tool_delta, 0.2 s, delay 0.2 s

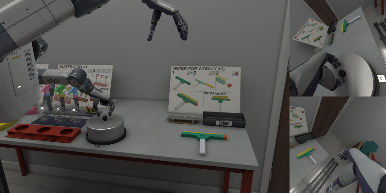R 72 75 843, 0 100 0, 100 0 5, 96, tips 15 -12 123, 21 106 124, 4 106 125, -13 107 122, -28 104 102. L -220 460 1098, 1 100 3, -97 2 -25, 39, tips 15 -20 124, 25 -74 126, 6 -74 125, -10 -41 58, -22 -41 52. Base. Camera 583, -1 33 95, 100 4 0

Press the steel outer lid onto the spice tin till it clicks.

R500500500 L498475419481500500514t500507500i499493500m500493499r500501506l500501505 B500500500
